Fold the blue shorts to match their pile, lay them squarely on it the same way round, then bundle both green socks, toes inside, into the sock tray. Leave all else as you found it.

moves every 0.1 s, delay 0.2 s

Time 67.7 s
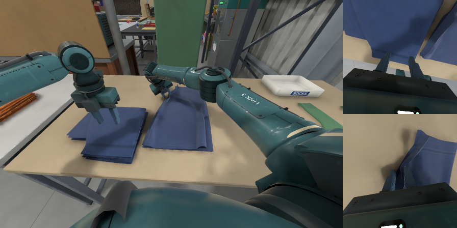C543 R495608400528588538588460527025e533548328 L444582322500600500600500498049e391540271 E480543

R499501500499498513500
R498501500499498513500
R494501502499498508500
R489501504
R485501505500500500500
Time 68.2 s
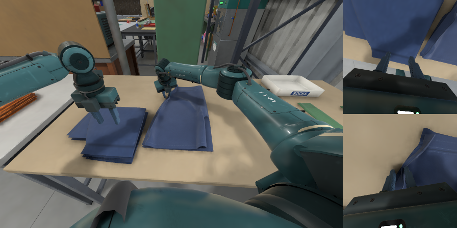C543 R494608401502593537594485532025e547549330 L444582322500600500600500498049e391541271 E480543

R485500505
R487496505
R489491504
R495480504
R504471505500501500504
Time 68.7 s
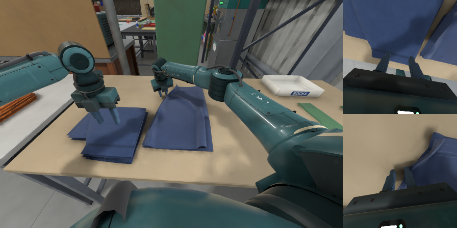C543 R488608403502593536594486532025e539549329 L444582322500600500600500498049e391541271 E480543

R517471507501504502500
R527477509502507503505
R533480510502509504500
R533480509502509504504
R533480509502509504500
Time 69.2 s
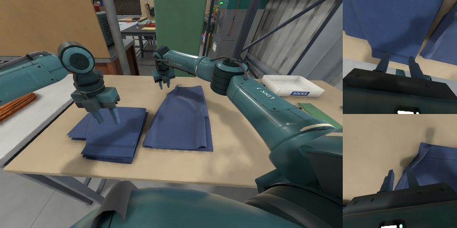C543 R493596406501593538596488527033e542543330 L444582322500600500600500498049e391541271 E480543

R533480509502509504504
R533481509502509504500
R533480509502510504504
R533481509502510504500
R530482508502508504500
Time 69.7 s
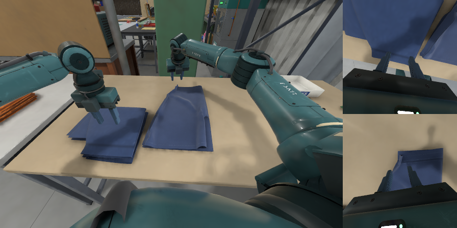C543 R511585411501591541599495510041e557539330 L444582322500600500600500498049e391541271 E480543

R519488505501505503500
hold
R500500501
hold
B500499499
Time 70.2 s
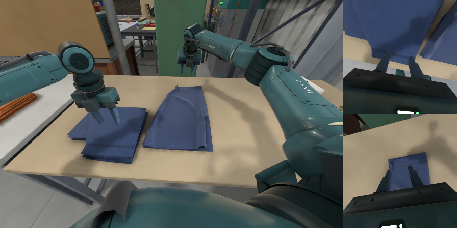C543 R523578414501590543600500498045e564536329 L444582322500600500600500498049e391541271 E480543

B501496491
B503490477
B505483460
B506476446
B507472437
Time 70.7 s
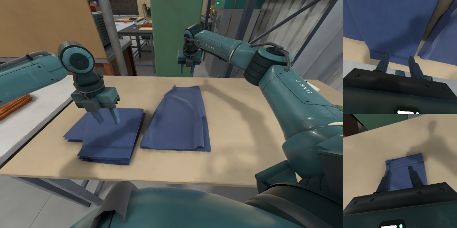C543 R523578414501590543600500498045e564536329 L444582322500600500600500498049e392541271 E480543

B508469431
B508469430
B507471434
B507475442
B506480453
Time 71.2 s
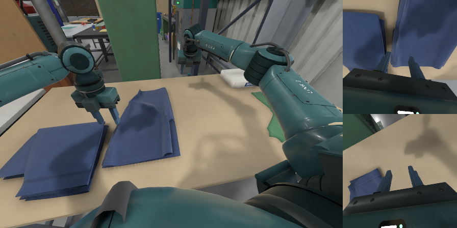C543 R523578414501590543600500498045e564536329 L444582322500600499600500498049e391540271 E480543

B504487469
B501494485
hold
hold
hold
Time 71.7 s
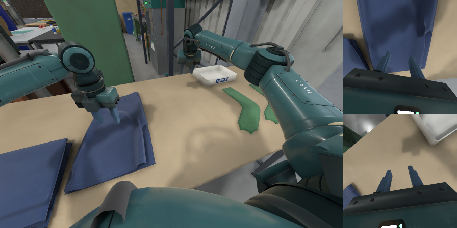C543 R522578414500590543600501498045e564536329 L444582322499600499600501498049e391540271 E480543

hold
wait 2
E501500
E514500
E540500
E566500
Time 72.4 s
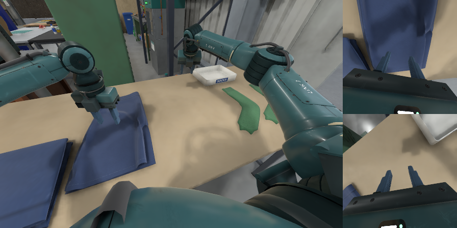C543 R523578414501590543600500498045e564536329 L444582322500600500600500498049e391541271 E480543

E577500
E564500
hold
hold
hold
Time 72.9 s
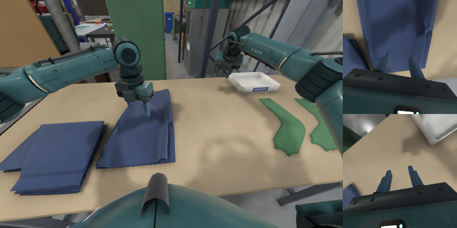C543 R575578400513590541595500469045e590536306 L473582334500600500595500469049e408541300 E497543

hold
hold
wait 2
R500502500 L500502500
R500509500e500509500 L500509500e500509500
R500518500e500518500 L500518500e500518500
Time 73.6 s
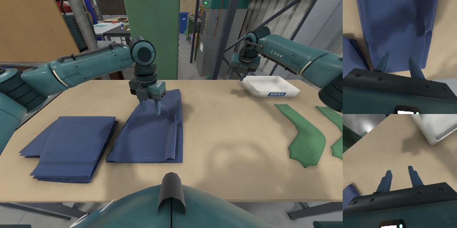C543 R585578395516590540593500463045e595536300 L480582335500600500593500464049e413541306 E500543

R500524500e500523500 L500523500e500523500
R500523500e500522500 L500522500e500522500
R500520500e500522500 L500520500e500521500
R500512500e500515500 L500513500e500515500
R500505500 L500505500
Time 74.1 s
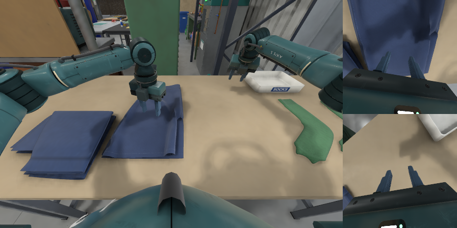C543 R585579395516590540593500463045e595535300 L480583335499600500593500464049e413539306 E500543

hold
R500500500
hold
hold
R492498500502506504513 L496498507502500499509
R484495500504511509500 L493495514503501498500
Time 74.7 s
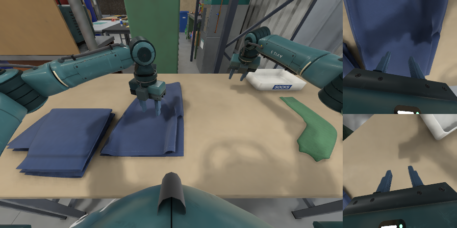C543 R585578395516590540593500463045e595537300 L480582335500600500593500464049e413541306 E500543

R481494501505514511500 L491493517504501497500
R482495501505514511500 L492494517504501497500
R481496501505513511500 L492494518504501497500
R481496501504513511500 L492495518504501497500
R482497501503514511500 L492495517504501497500
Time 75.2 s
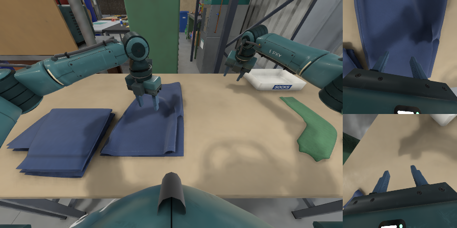C543 R578576395511589544584516447058e595537300 L477580342503600505593499462058e410540304 E500543

R481497502504513511500 L493496517503501497500
R481497502504513512500 L493496517504501497500
R481497502503513512500 L494497517504501497500
R481497502502513512500 L494497517504501497500
R481498502502513512500 L495497517504501497500
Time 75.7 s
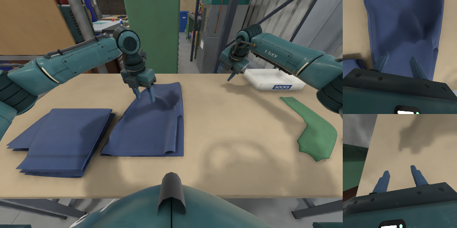C543 R568574396504587549563536431058e595538301 L473578351509599511592496460058e408540303 E500543

R482499502502513513500 L496497517504501497500
R483499502502512513500 L496498517504501497500
R482499503501512513500 L497498518504501497500
R481499503501512513500 L497498518504500497500e500498500
R482499503501512513500 L498499517504501497500
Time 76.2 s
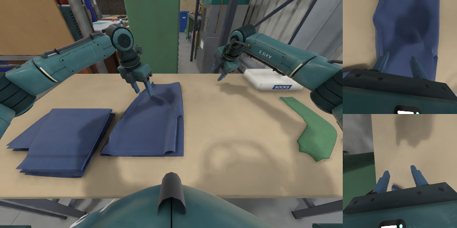C543 R558573397496585553535550421058e593539302 L470576360515597518591494458058e407541303 E500543

R483499502500512513500 L498500517504501497500
R482500502499512513500 L499500517504501497500
R482501503499512513500 L499500518504501497500
R482501503499512513500 L499501518504501498500
R482501503499512513500 L500501518504500497500
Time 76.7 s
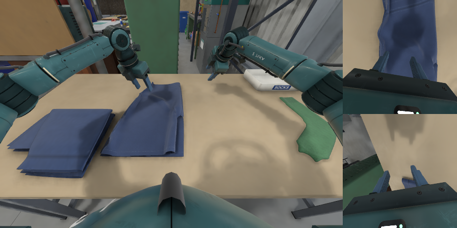C543 R548573399488583555503556417058e590541303 L469576370521595525590492456058e408542303 E500543

R482501504499512514500 L500501518504500497500
R482502504498511514500 L500501517504501497500
R483503504498511514500 L501502517504501497500
R482503504498511514500 L500502518503501497500
R483504504497511513500 L500503518503501497500
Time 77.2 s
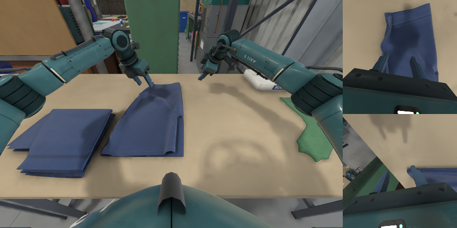C543 R539574401480580557471550419058e586543305 L469576379526592531588490454058e410544305 E500543

R483504504496511513500 L501503518504501497500
R482504505496511514500 L501503518505501497500
R482505505496511514500 L502503518504501497500
R482506505496510513500 L503504518504501497500
R483506505496510513500 L502505518504501497500
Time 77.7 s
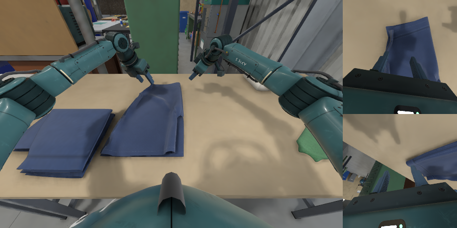C543 R529576403472577557444535425058e581546307 L469578389532588536587489452058e414546306 E500543

R482506505495510514500 L502505518504501497500
R483507506494510514500 L503504518504500497500
R483507506494510514500 L504505518504500497500
R483507506494510513500 L504506518504501498500
R483507506494510513500 L504506518504501498500
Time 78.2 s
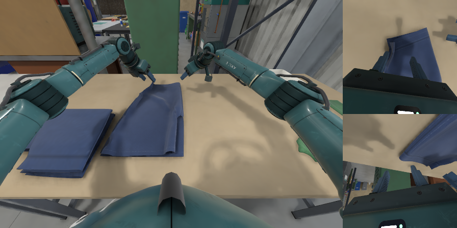C543 R520579406464574557424512436058e574549309 L470580399537583541585487450058e420548308 E500543

R484507505494509513500 L505505517504501497500
R490505503496506508500 L503504511
hold
R500500500 L500499501
R501500500500500500500
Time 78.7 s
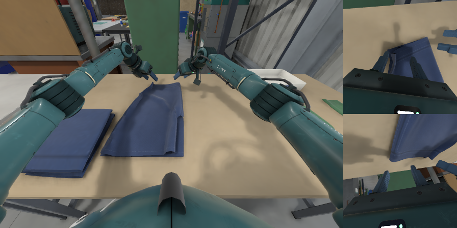C543 R512583408457571556415488449058e566552310 L472583407541579546584486447058e429549310 E500543

hold
R500501501 L500502500
R499509503 L499510503501500499500
R498519506500499501500 L497519506502500499500
R497524507 L497524507503500498500
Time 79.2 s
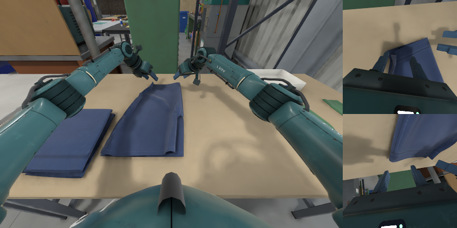C543 R512583409457571556415488449058e566552310 L472583407541579546584487447058e430549310 E500543

R498523506 L497523507503499498500
R498519504501500500500 L497519505502499499500
R500514502 L499514502
R500509500 L500509500
R500507500 L500507500
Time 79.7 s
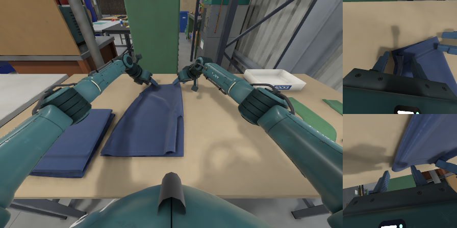C543 R511594412456570556415487449058e559555310 L471594411543575550584487447058e432555310 E500543

R500506500 L500506500
R500505500 L500507500
hold
hold
L500505500
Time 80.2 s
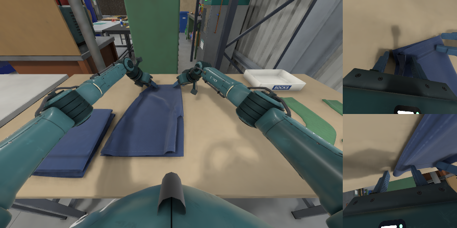C543 R511597412456570556415487449058e558557310 L471596411543575550584487447057e432556310 E500543

R500502501499500500493 L501504500499501500493
R499502500 L502503499
R498502499500500500487 L504503497499500499491
R496502498 L505503497499500499500
R496502499500500501490 L504503497499501500494
R496502498499500501490 L505503497499501499500
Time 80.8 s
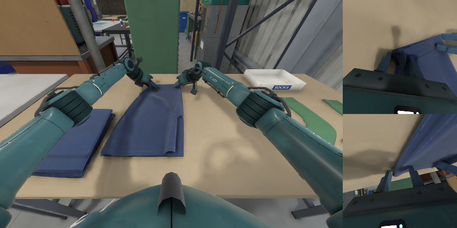C543 R510597411456570556415487449044e559557310 L471596411543575551584488447045e431556310 E500543

R498502498499500500495 L503503498499501499490
R497502499500499500500 L504503498498502498490
R497502499500499500493 L503503498498502498494
R496502498499498501500 L503503498498503497500
R498503499499497502494 L502503498498503497493
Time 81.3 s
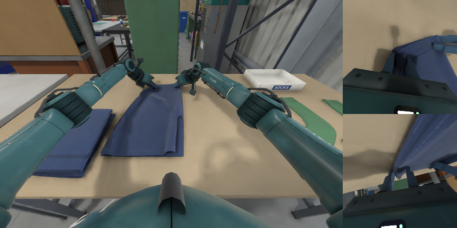C543 R509597411455570556415487448031e559558310 L473596410545575549583486446029e431557310 E500543

R497502499498496503500 L503503498497504497500
R498502499498496503492 L502503499497504496493
R497502499497495504500 L503503499497505495500
R497503498497494505500 L502504498497504496500e531484504
R497503498498496504500 Le522489502
